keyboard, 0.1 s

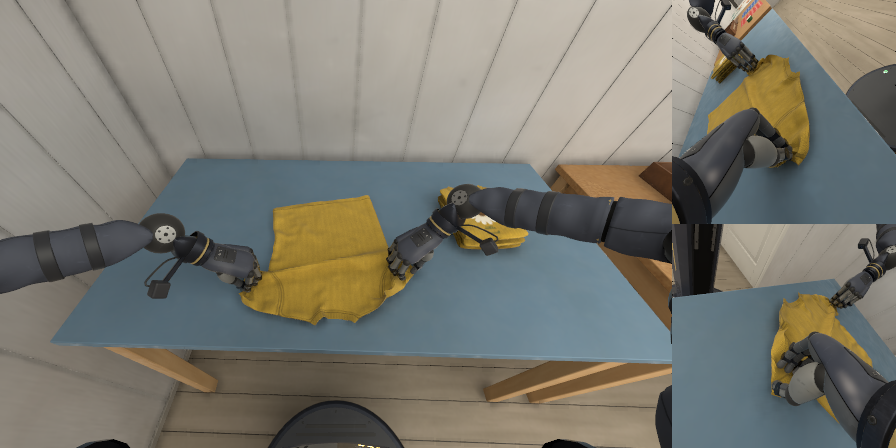R 182 556 336, 0 100 -1, -93 -1 -38, 19, tips 15 29 124, 21 64 125, 4 64 125, -12 65 122, -28 67 109. L -212 546 288, 0 100 0, -100 0 -9, 0, tips 12 -41 126, 17 -49 125, 3 -51 126, -13 -47 122, -28 -49 109. Base. Head 0 48. Camera 573, 0 74 67, 100 0 0

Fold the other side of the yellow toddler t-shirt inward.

R> a2 r4 w1
